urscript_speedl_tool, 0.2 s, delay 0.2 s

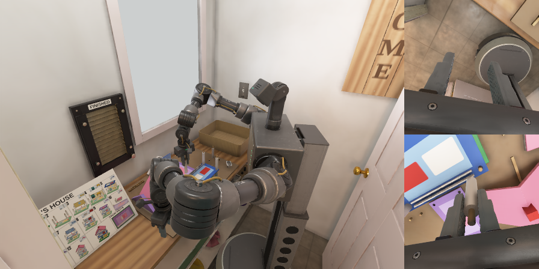R -105 691 921, 1 100 0, -79 1 -62, 17. L -145 682 492, 0 100 1, 28 -1 96, 46. Base. Camera 924, -1 48 88, 100 1 0

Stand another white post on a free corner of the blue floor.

speedl(in_tool([0.000, 0.009, 0.021, 0.00, 0.00, 0.00]), a=5) # right
rq_move(234) # right
speedl(in_tool([0.000, 0.000, 0.000, 0.00, 0.00, 0.00]), a=5) # left
rq_move(148) # left
set_base([0.000, 0.000, 0.00])
